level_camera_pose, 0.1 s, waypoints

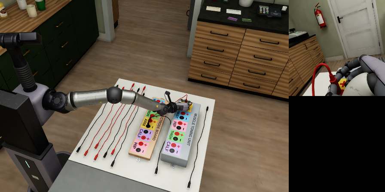R 266 1086 1082, 39 36 85, 92 -5 -40, 1, tips 15 29 90, 16 47 92, 6 38 53, -9 36 47. Base. Camera 1185, 0 69 72, 100 -1 0
R567771521539536585592495460001t500500500i500500500m500500500r500500500 B500500500

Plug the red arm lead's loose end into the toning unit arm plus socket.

R567773520542540582591485461000t503525483i505477481
